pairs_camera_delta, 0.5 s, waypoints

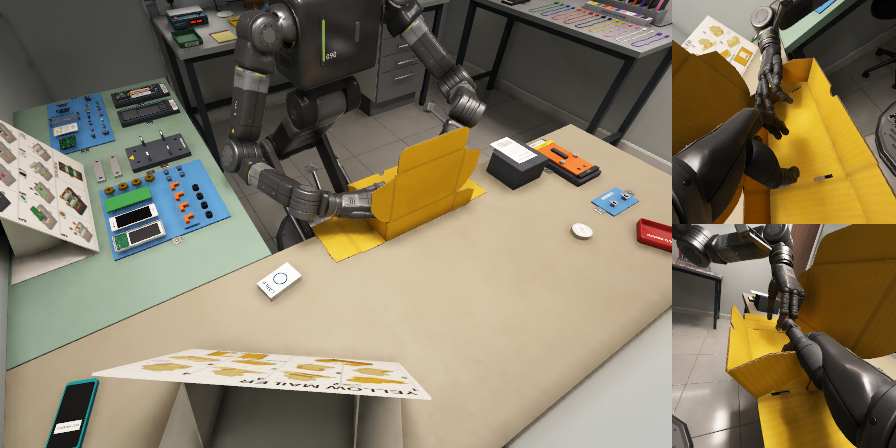R 97 -41 1010, 41 27 87, 90 -26 -34, 0, tips 55 104 74, 25 81 124, -4 128 123, -18 145 97, -39 124 83. L 242 -110 1020, -1 70 71, 75 -47 47, 54, tips 14 -14 124, 24 -82 125, 6 -83 126, -10 -40 66, -22 -39 60. Base. Camera 1524, -1 -69 -73

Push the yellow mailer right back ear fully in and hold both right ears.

R: position x=-3 y=-2 z=+3 rotation rx=+4.2 ry=-2.6 rz=+1.0 thumb thumb_x=+0 thumb_y=+0 thumb_z=+0 index index_x=+0 index_y=+1 index_z=+0 middle middle_x=+0 middle_y=+1 middle_z=+0 ring ring_x=+0 ring_y=+0 ring_z=+0 little little_x=-1 little_y=-1 little_z=+2 | L: position x=-77 y=-81 z=+32 rotation rx=-16.4 ry=-21.1 rz=-3.3 grip=-1 thumb thumb_x=+0 thumb_y=+1 thumb_z=+0 index index_x=+0 index_y=+1 index_z=+0 middle middle_x=+0 middle_y=+2 middle_z=-1 ring ring_x=+0 ring_y=+0 ring_z=+0 little little_x=+0 little_y=+0 little_z=+0 | base forward=+0 left=+0 turn_left=+0.0
